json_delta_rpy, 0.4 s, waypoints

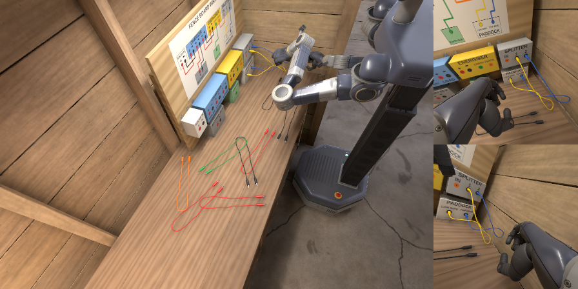R 365 -228 131, 52 -14 -84, 60 -64 48, 11, tips 17 29 106, 18 65 108, 6 43 74, -10 40 66, -21 39 60. L 482 -105 230, 4 -43 -90, -100 -10 0, 11, tips 17 -29 106, 18 -66 108, 6 -44 74, -10 -40 66, -21 -39 60. Base. Camera 201 1015 1047, 37 -46 -81, -88 -44 -16

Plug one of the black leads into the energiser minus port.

{"right": {"position": {"x": -36.0, "y": -5.2, "z": -47.0}, "rotation": {"roll": -0.5, "pitch": 1.0, "yaw": 6.7}, "thumb": {"thumb_x": -0.6, "thumb_y": 0.1, "thumb_z": -0.5}, "index": {"index_x": 0.0, "index_y": -0.1, "index_z": 0.0}, "middle": {"middle_x": 0.0, "middle_y": 0.0, "middle_z": -0.6}, "ring": {"ring_x": -0.1, "ring_y": 1.1, "ring_z": -0.9}, "little": {"little_x": 0.4, "little_y": 0.0, "little_z": 0.0}}, "left": {"position": {"x": -9.1, "y": -81.6, "z": -74.8}, "rotation": {"roll": -0.3, "pitch": 0.2, "yaw": -12.3}, "grip": 0.12, "thumb": {"thumb_x": -0.1, "thumb_y": 0.1, "thumb_z": 0.0}, "index": {"index_x": 0.0, "index_y": 0.2, "index_z": 0.0}, "middle": {"middle_x": 0.0, "middle_y": 0.0, "middle_z": 0.1}, "ring": {"ring_x": 0.0, "ring_y": -0.1, "ring_z": -0.8}, "little": {"little_x": -0.7, "little_y": -0.1, "little_z": -0.3}}}
